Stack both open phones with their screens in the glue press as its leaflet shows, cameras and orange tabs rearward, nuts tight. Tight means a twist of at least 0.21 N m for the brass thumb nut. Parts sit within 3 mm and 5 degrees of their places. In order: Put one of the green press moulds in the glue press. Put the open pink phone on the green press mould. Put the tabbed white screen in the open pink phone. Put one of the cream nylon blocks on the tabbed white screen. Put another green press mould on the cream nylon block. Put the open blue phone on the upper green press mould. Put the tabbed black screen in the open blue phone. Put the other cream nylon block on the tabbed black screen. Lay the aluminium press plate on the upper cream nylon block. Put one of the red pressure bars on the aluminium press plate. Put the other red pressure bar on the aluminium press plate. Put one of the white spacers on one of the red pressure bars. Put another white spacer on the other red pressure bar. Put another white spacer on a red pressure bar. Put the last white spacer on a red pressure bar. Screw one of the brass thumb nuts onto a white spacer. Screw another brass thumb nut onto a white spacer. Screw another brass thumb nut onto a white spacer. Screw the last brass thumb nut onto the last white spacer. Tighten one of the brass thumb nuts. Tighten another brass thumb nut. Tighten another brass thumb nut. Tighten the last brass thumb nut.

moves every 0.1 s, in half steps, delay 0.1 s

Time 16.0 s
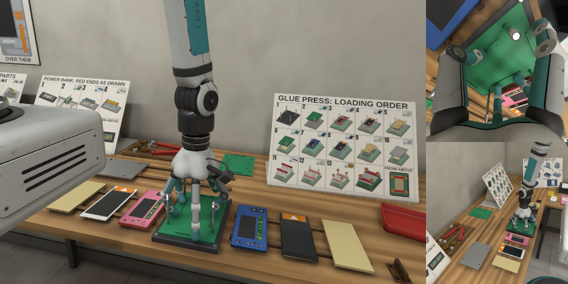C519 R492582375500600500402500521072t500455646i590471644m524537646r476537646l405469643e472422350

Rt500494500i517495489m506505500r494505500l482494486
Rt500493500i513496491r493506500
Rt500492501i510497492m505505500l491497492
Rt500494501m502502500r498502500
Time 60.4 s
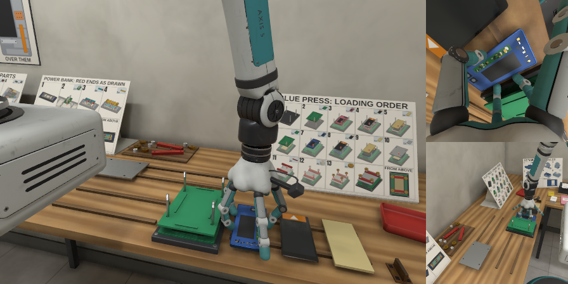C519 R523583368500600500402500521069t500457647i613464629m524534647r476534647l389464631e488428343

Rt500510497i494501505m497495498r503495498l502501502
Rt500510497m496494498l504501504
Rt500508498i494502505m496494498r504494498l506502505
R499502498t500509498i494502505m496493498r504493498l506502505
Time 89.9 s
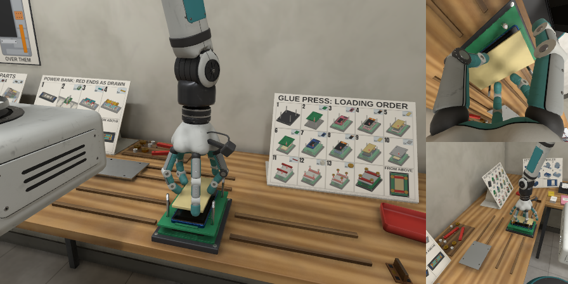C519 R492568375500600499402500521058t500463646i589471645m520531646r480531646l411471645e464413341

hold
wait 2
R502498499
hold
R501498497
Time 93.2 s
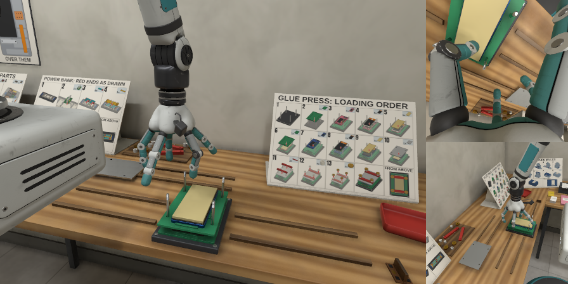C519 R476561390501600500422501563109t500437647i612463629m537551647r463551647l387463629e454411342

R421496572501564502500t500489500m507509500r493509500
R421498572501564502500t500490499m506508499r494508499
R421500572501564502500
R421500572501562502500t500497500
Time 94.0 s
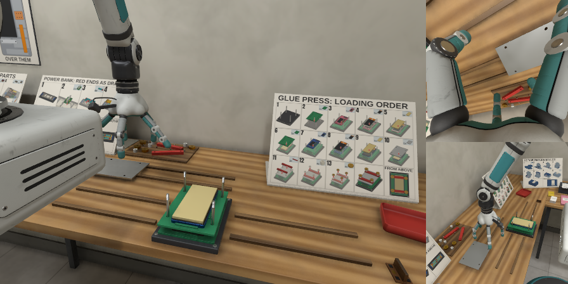C519 R440561422501600499507501600140t500422647i612463629m546563646r454563646l387463629e438418358

R439528558501520502500
R447540548
R462552535
R474558524
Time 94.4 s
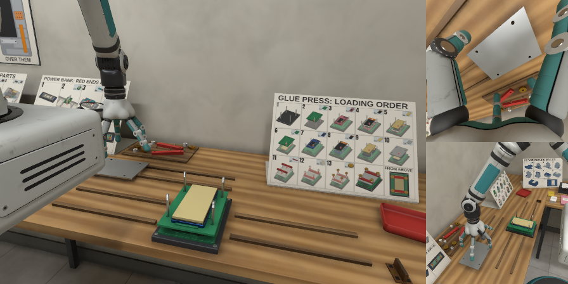C519 R427569435501600499520501598140t500422647i612463629m546563646r454563646l387463629e432427368

R486552512
R497538502
R501518497
R501504497
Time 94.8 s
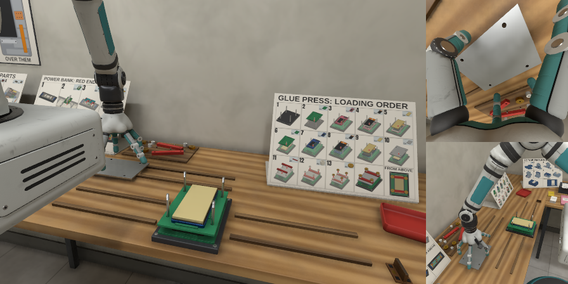C519 R424580437501600499520501598140t500422647i612463629m546563646r454563646l387463629e429435376

hold
hold
R502514499
R503528501
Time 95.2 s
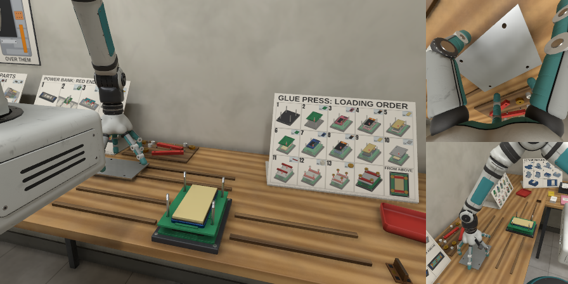C519 R424580437500600499520500598140t500422647i612463629m546563646r454563646l387463629e429436376

R503530501
R502524496503500501500
R502512496
hold
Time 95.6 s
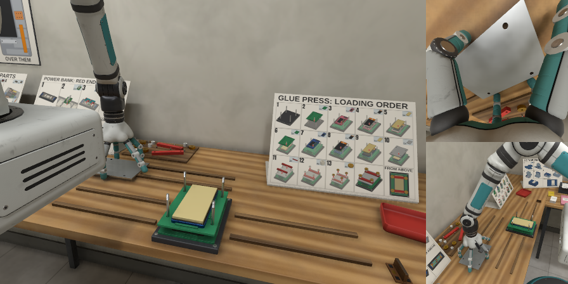C519 R424587437500600500520500598140t500422647i612463629m546563646r454563646l387463629e429440379

hold
Rt500503500m498498500r501498500
Rt500506500m496495500r503496500
Rt500509500m495493500r505493500
Rt500510500m494491500r506491500
Rt500499501m499498501r501499501
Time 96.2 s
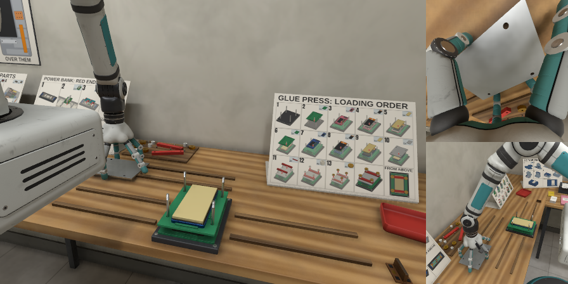C519 R425587438500600500520500598130t500427647i612463629m542559646r457559646l387463629e429440379

Rt500505501i497501503m496494501r503495501l503501503
R501498497t500512501i495502505m494490501r506491501l506502505
Rt500515501i494502505m493488501r507489501l506502505
Rt500516500i494502505m492486500r507488500l506502505
Ri494502505l506502505
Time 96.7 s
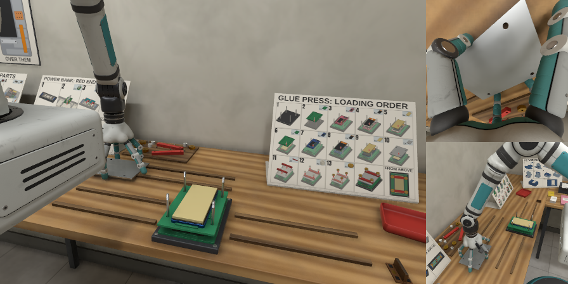C519 R425587438500600500520500598128t500427647i608464633m541558646r459558647l392465633e429440379

Ri494502505m493486500l506502505
Ri494502504m494487501r505488501l506502504
Ri494502504l506502504
R501494497i495502503m495487501l507502504
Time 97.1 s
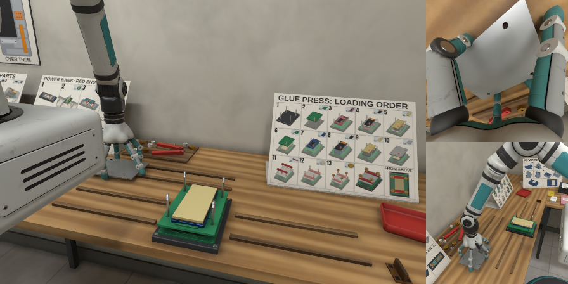C519 R424587438500600500520500598126t500427647i601467639m540557646r459557647l398467638e429440379

R501488497i495502503l507502504
R502480499i495502503m495486500l507502504
R502474499i496502502r504488500l506502503
R502480499
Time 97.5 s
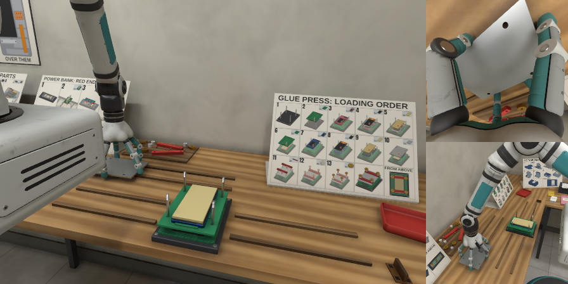C519 R424585437500600500520500598127t500427647i595469642m541557647r459557647l406470643e429439378

R502490499i497501501m495486500
Ri496501502r503488500l503501501
hold
R501492497
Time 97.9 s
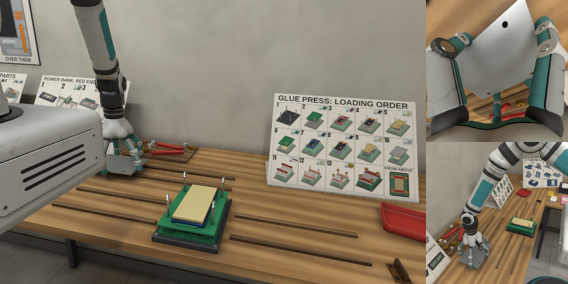C519 R425583438500600500520500598126t500426646i592470644m541556647r459556647l408470644e429437377

R504470495m496487501
R508446491
R525426475
R543420455498500501500m497486500r502488501
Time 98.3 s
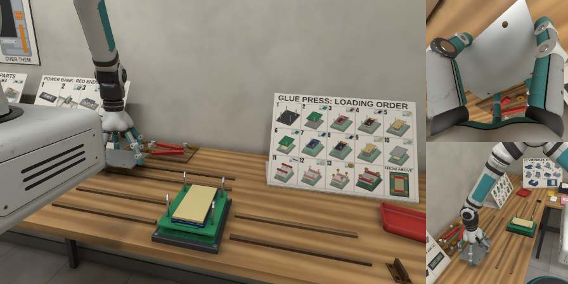C519 R426575436500600501520499598126t500426646i592470644m541556647r459556647l408470643e430433374

R561432438
R573450426500496500500
R579468421500470500500
R581482420497442499500
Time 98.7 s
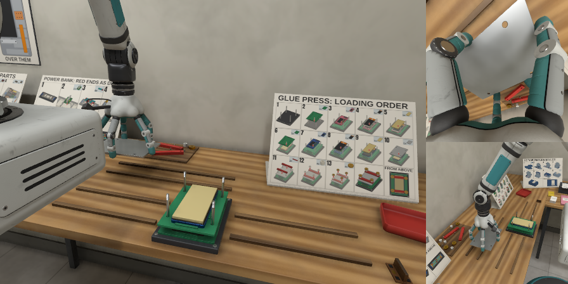C519 R440562422500600501515499599127t500426646i592470644m541556647r459556647l408470643e436420361

R577492422499430498500
R576496423500426500500m497486500r502487500
R577498424500426500500
R575498425499426498500
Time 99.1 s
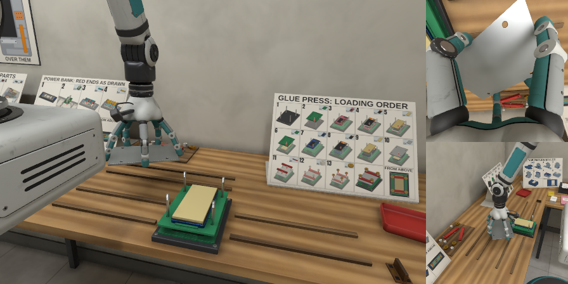C519 R457561405499600501462499593127t500425646i592470644m541556647r459556647l408470643e444414351

R572498425499426498500
R573498426499426498500
R572500429499428498500
R568502429499432498500m498486500r501487500
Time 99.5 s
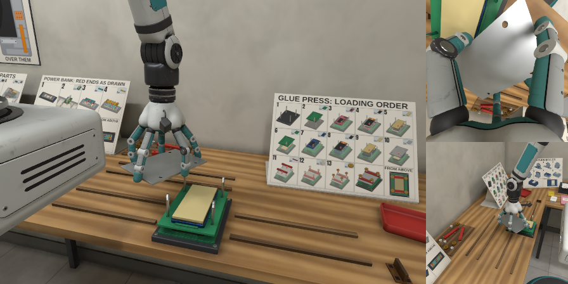C519 R473561389499600500418499558126t500425646i592470644m541556647r458556647l408470643e451410343

R561504438499442498500
R547506453499460498500
R531508469499478498500
hold
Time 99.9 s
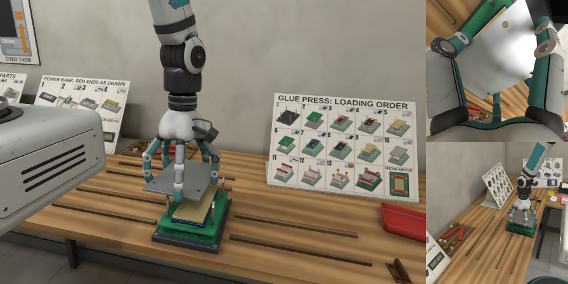C519 R485562377499600500403499523127t500425646i592470644m541556647r458556647l408470643e457410338

R502498496499498498500
hold
Rm499486500r501487500
R505498497
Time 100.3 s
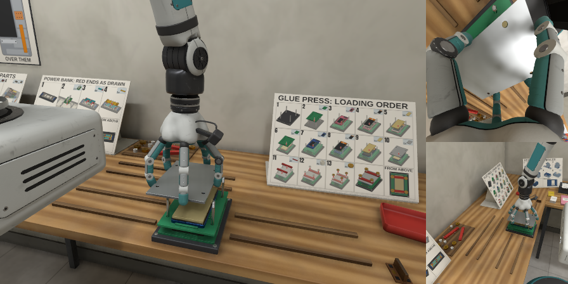C519 R486563376500600500402500521127t500425646i592470644m541556647r458556647l408470643e458410338

R514500497
R520502495
R519502494
R516500496502500499500
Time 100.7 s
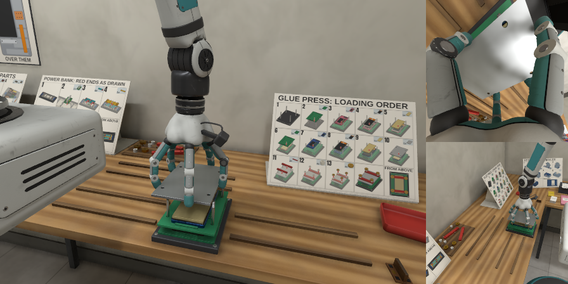C519 R489564375500600500402500521127t500425646i592470644m542556647r458556647l408470643e460411338

R511498496
R507500496m499486500r500487500
R503502498
R500504500
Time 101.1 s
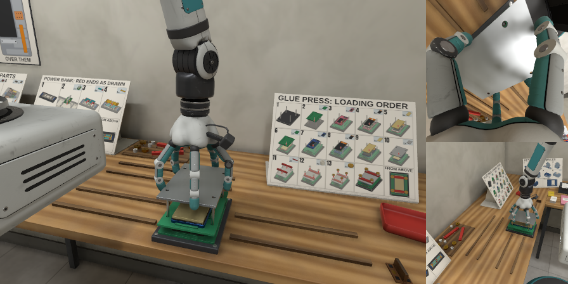C519 R491564375500600500402500521127t500425646i592470644m542556647r458556647l408470643e461411338

R499504498
R499506498
R499506498
R499508498
